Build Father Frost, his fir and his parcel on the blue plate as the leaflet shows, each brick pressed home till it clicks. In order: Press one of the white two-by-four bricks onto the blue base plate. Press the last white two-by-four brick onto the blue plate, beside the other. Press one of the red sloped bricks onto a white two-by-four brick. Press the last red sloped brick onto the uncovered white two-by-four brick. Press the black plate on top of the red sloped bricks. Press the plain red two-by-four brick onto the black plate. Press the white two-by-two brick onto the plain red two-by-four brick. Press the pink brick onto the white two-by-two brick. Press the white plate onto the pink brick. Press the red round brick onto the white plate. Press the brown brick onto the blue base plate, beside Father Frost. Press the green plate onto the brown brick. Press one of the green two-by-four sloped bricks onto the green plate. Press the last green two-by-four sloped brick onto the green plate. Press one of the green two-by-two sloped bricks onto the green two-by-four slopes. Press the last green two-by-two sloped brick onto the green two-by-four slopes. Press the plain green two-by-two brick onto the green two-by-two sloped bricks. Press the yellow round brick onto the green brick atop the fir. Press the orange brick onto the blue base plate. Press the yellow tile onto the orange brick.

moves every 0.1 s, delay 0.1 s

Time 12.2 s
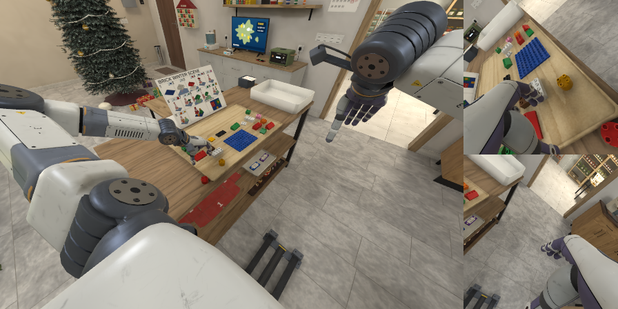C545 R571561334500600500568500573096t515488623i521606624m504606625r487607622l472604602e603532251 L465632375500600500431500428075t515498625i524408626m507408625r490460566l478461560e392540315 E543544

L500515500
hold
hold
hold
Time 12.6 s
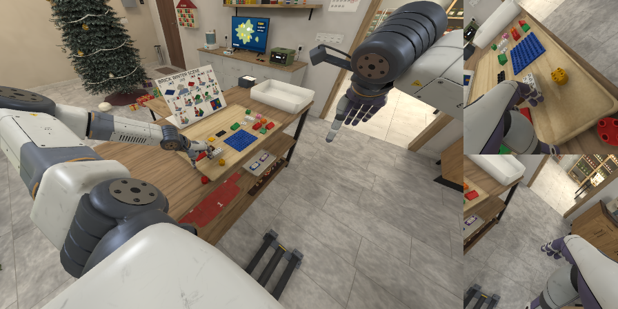C545 R571561334500600500568500573096t515488623i521606624m504606625r487607622l472604602e603532251 L465637375500600500431500428075t515498625i524408626m507408625r490460566l478461560e393542317 E543544

hold
L500491501
L500482501
L500477500
L500478499
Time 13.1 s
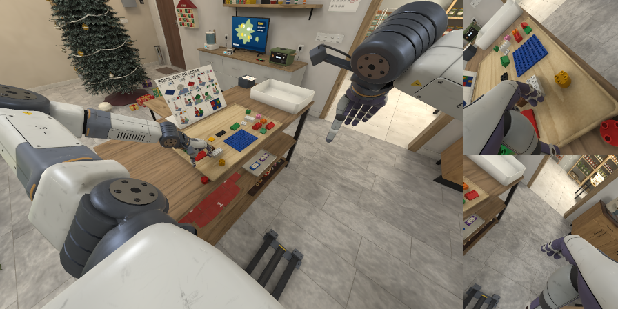C545 R571561334500600500568500573096t515488623i521606624m504606625r487607622l472604602e603532250 L465633375500600500431500428075t515498625i524408626m507408625r490460566l478461560e392541316 E543544

L500485500
hold
hold
hold
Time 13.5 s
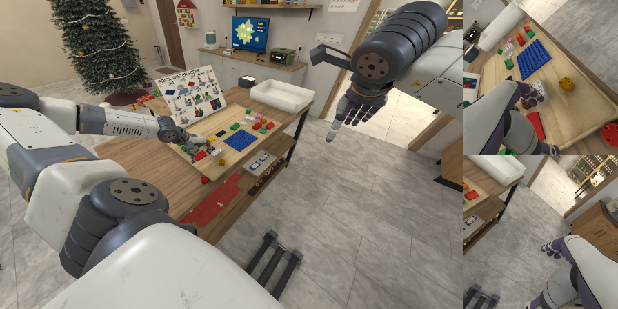C545 R571561334500600500568500573096t515488623i521606624m504606625r487607622l472604602e603532251 L465628375500600500431500428075t515498625i524408626m507408625r490460566l478461560e391538314 E543544

hold
B501500502
B503500507
B507500514
B511500522
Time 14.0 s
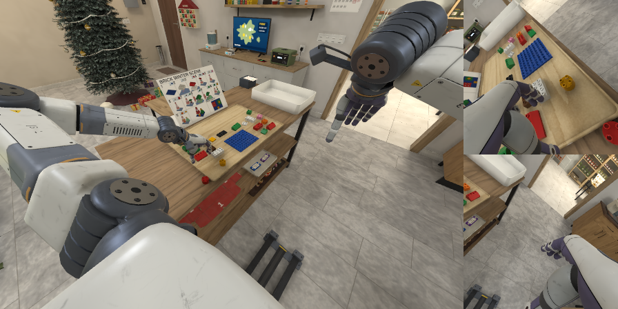C545 R571561334500600500568500573096t515488623i521606624m504606625r487607622l472604602e603532250 L465628375500600500431500428075t515498625i524408626m507408625r490460566l478461560e392538315 E543544

B515500530
B519499538
B523499545
B527498552
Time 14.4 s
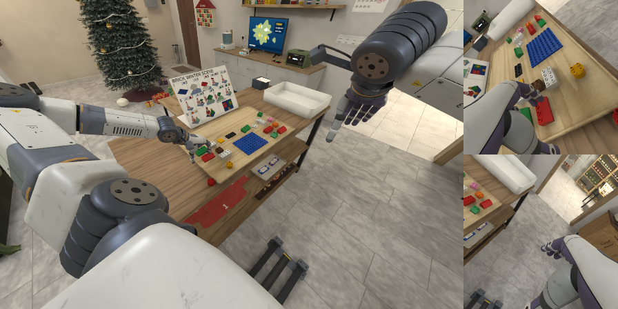C545 R571561334500600500568500573096t515488623i521606624m504606625r487607622l472604602e603532251 L465628375500600500431500428075t515498625i524408626m507408625r490460566l478461560e392538314 E543544

B530496557
L500500500 B534495564
B538493569
B540489573
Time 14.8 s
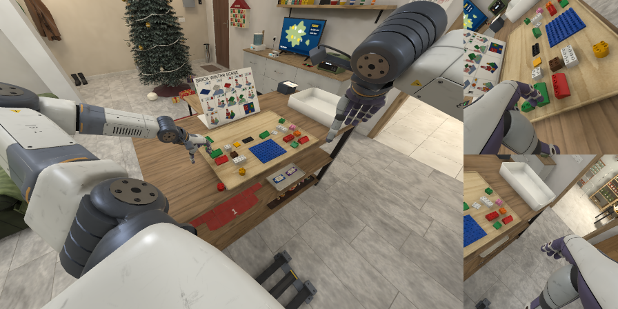C545 R571561334500600500568500573096t515488623i521606624m504606625r487607622l472604602e602532247 L465628375500600500431500428075t515498625i524408626m507408625r490460566l478461560e392538316 E543544

B543486577
B545484580
B546480583
B546476585
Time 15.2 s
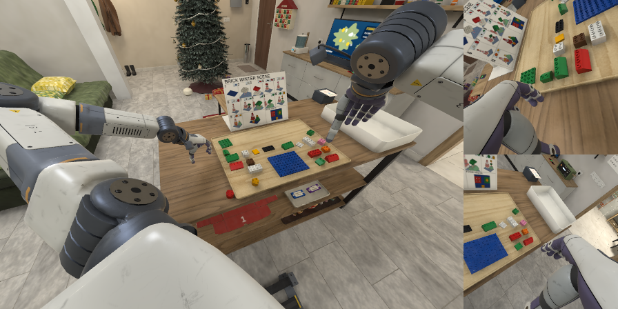C545 R571561334500600500568500573096t515488623i521606624m504606625r487607622l472604602e601532247 L465628375500600500431500428075t515498625i524408626m507408625r490460566l478461560e392538316 E543544

B546473586
B545470587
B542468586
B539466586
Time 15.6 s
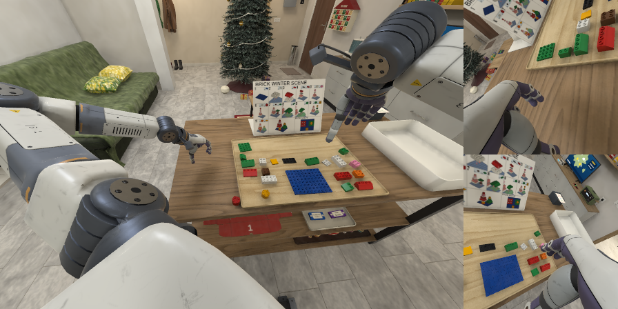C545 R571561334500600500568500573096t515488623i521606624m504606625r487607622l472604602e601532247 L465628375500600500431500428075t515498625i524408626m507408625r490460566l478461560e392538317 E543544

B536464584
B533462583
B528463578
B524464575
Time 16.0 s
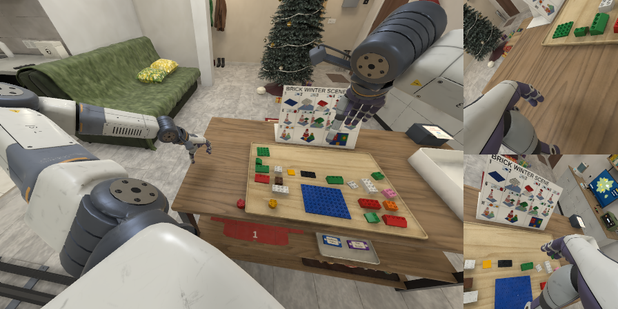C545 R571561334500600500568500573096t515488623i521606624m504606625r487607622l472604602e601532248 L465628375500600500431500428075t515498625i524408626m507408625r490460566l478461560e392538317 E543544

B521466571
B518468566
B514470560
B511473555
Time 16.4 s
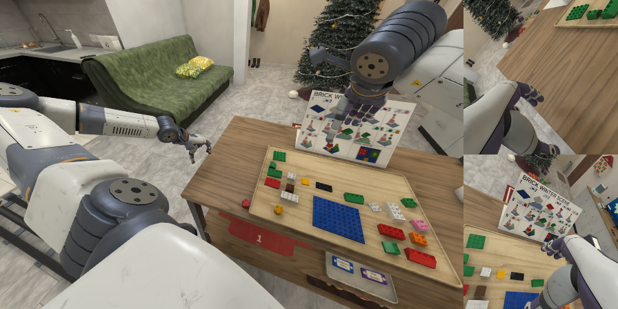C545 R571561334500600500568500573096t515488623i521606624m504606625r487607622l472604602e602532249 L465628375500600500431500428075t515498625i524408626m507408625r490460566l478461560e392538317 E543544

B508477548
B506480541
B505484534
B504487527
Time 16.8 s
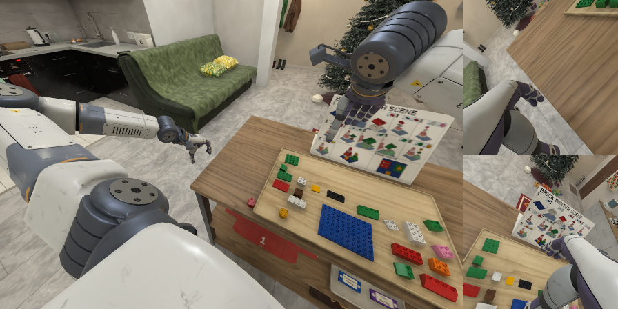C545 R571561334500600500568500573096t515488623i521606624m504606625r487607622l472604602e602532250 L465628375500600500431500428075t515498625i524408626m507408625r490460566l478461560e392538316 E543544

B502491519
B501495510
hold
hold
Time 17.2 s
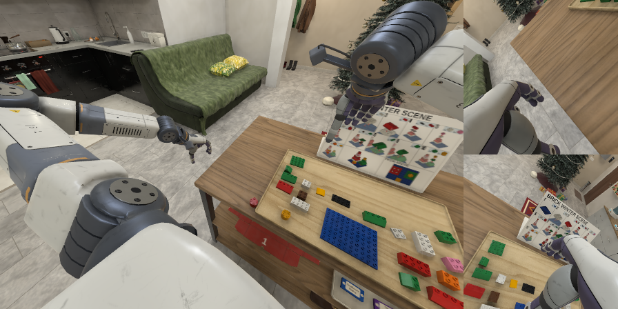C545 R571561334500600500568500573096t515488623i521606624m504606625r487607622l472604602e603532251 L465628375500600500431500428075t515498625i524408626m507408625r490460566l478461560e391538314 E543544

hold
hold
hold
E495501
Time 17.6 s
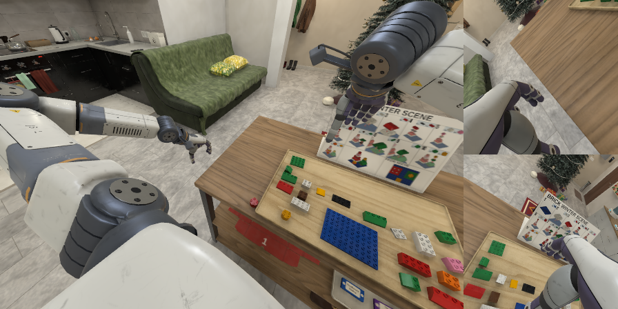C545 R571561334500600500568500573096t515488623i521606624m504606625r487607622l472604602e603532251 L465628375500600500431500428075t515498625i524408626m507408625r490460566l478461560e391538314 E543544

E474505
E441511
E408517
E387521
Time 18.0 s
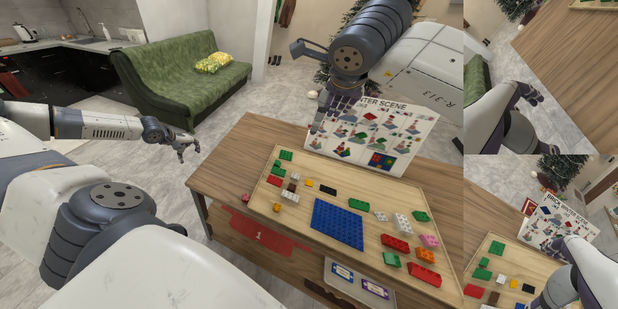C547 R557560343500600500558500581096t515488623i521606624m504606625r487607622l472604602e599532264 L446627369500600500441500419075t515498625i524408626m507408625r490460566l478461560e381537299 E535546

E385521
E402518
E436511
hold
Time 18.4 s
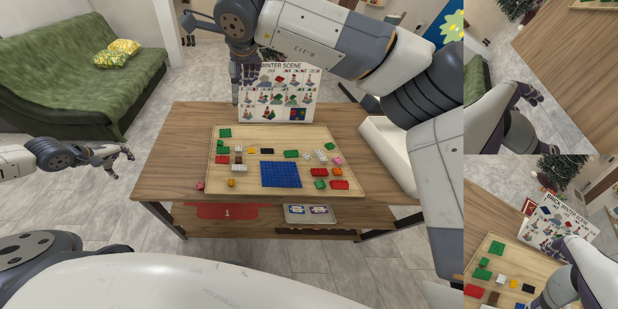C552 R500559357500600500516500599096t515488623i521606624m504606625r487607622l472604602e573530305 L389625332500600500482500402075t515498625i524408626m507408625r490460566l478461560e362536241 E509551

hold
hold
hold
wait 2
R506502498 L506499501500503500500
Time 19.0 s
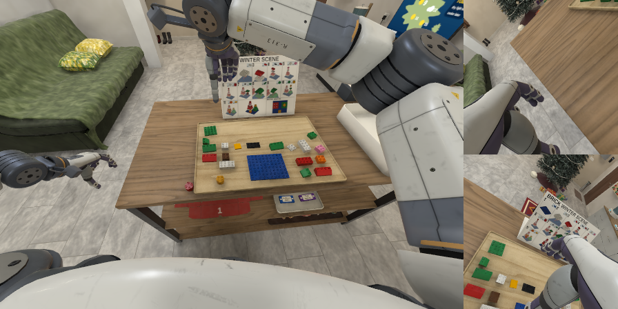C552 R491558357500600500509500600096t515488623i521606624m504606625r487607622l472604602e567530310 L382625324500600500490500401075t515498625i524408626m507408625r490460566l478461560e361535231 E505551

R515504496 L513499502500506500500
R530508493500499500500 L526498505500511500500
R543512490500498500500 L536498507500516500500
R552515487500497500500 L545498508500520500500
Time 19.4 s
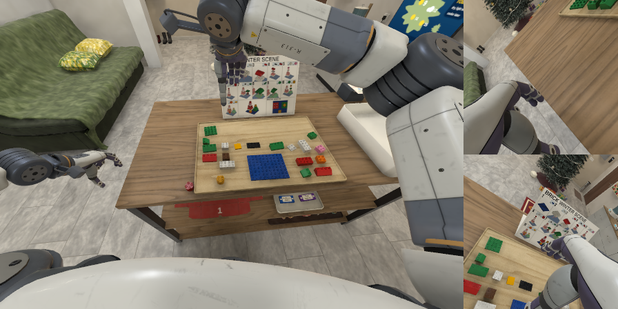C552 R498560355500600500508500600096t515488623i521606624m504606625r487607622l472604602e573531310 L388625325500600500480500402075t515498625i524408626m507408625r490460566l478461560e361536232 E505551

R557516486 L549498508500522500500
R557516485499498500500 L550497509500522500500
R558516485499498500500 L550497509500522500500
R557517485500497500500 L549498509500522500500
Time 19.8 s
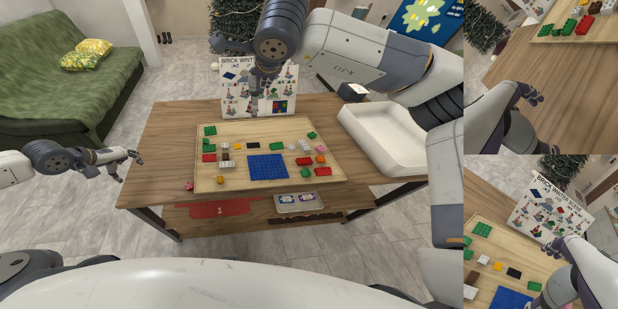C552 R519566349500600500505500600096t515488623i521606624m504606625r487607622l472604602e594536304 L406624328500600500453500412075t515498625i524408626m507408625r490460566l478461560e360542239 E505551

R558517485500497500500 L550498510500522500500
R558517485 L549498510500522500500
R558516486499498500500 L549497509500522500500
R558516486499498500500 L549497509500522499500
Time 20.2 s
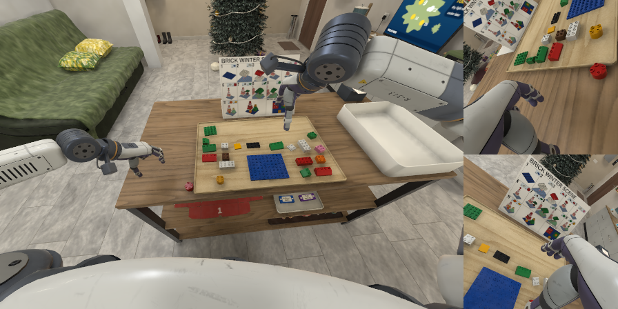C552 R539572344500600501502499600096t515488623i521606624m504606625r487607622l472604602e615543290 L423623331500600500432500426075t515498625i524408626m507408625r490460566l478461560e360553250 E505551

R558516486500498500500 L549497509500522499500
R558517485500498500500 L549498509500522500500e516529543
R558517485500498500500 L549498509500523500500
R557516485500497499500 L549498509500522500500
